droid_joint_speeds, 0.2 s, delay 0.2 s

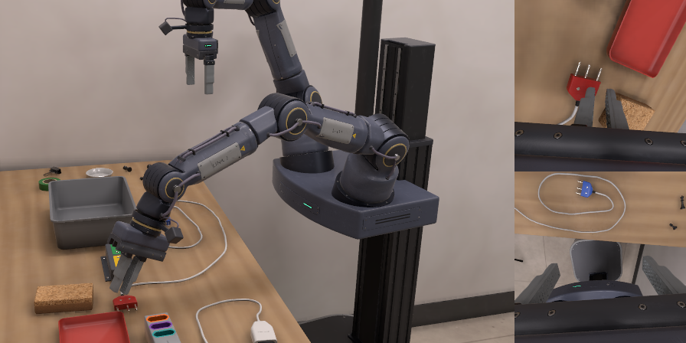R joints -30 24 4 72 -18 95 34, 441 -69 347, 0 0 -100, 0 -100 0, 110. L joints 3 69 -22 36 1 45 90, 774 331 46, 46 9 -88, 87 16 47, 14. Torso joints 478. Camera 1097 1518 710, -44 -84 -33, -89 45 3

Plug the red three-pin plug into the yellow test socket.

[0.00, 0.00, 0.00, 0.00, 0.00, 0.00, 0.00, 0.00, -0.01, -0.01, 0.00, 0.09, 0.00, -0.08, 0.00, 0.87, 0.000]
